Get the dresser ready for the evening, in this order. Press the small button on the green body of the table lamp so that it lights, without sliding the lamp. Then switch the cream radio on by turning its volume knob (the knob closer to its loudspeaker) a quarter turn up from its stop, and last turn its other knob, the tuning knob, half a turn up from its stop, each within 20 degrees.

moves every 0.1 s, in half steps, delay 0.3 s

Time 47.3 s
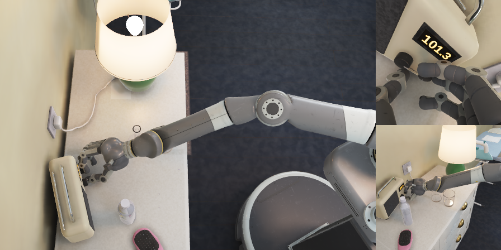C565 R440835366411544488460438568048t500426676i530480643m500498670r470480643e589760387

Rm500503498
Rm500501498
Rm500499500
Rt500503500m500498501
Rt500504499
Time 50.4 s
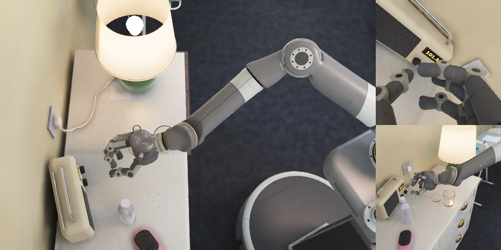C565 R464810363411544488460438568034t500441676i530480643m500498669r470480643e600726409

hold
hold
hold
hold
hold
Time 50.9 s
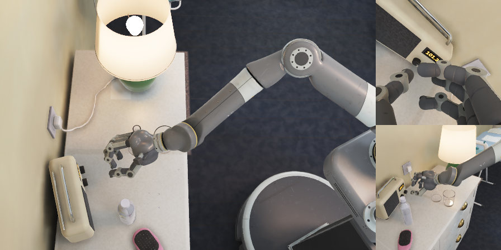C565 R464810363411544488460438568034t500441676i530480643m500498669r470480643e600726409

hold
hold
hold
hold
hold
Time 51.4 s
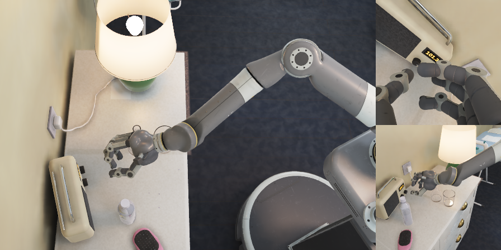C565 R464810363411544488460438568034t500441676i530480643m500498669r470480643e600726409

done
